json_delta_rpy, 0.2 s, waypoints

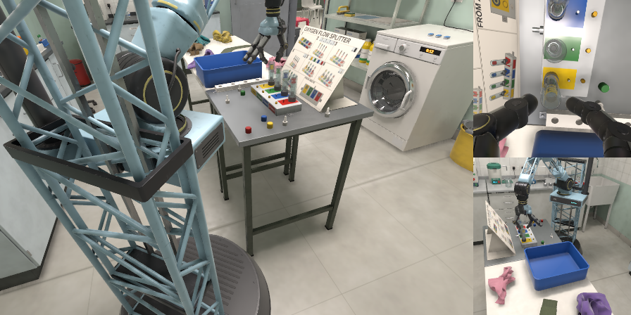R 829 -44 963, 0 0 -100, -69 72 0, 38, tips 0 -32 176, 30 124 158, 0 29 178, -30 121 160. Base. Camera -334 -398 1290, 72 35 -60, 40 -91 -5

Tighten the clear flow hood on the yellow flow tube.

{"arm": {"position": {"x": 0.0, "y": 0.0, "z": -4.0}, "rotation": {"roll": 0.0, "pitch": 0.0, "yaw": 24.0}, "thumb": {"thumb_x": 0.0, "thumb_y": 0.9, "thumb_z": 0.1}, "index": {"index_x": 0.0, "index_y": 0.8, "index_z": -0.5}, "middle": {"middle_x": 0.0, "middle_y": 0.1, "middle_z": -0.1}, "ring": {"ring_x": 0.0, "ring_y": 3.8, "ring_z": -3.7}}}
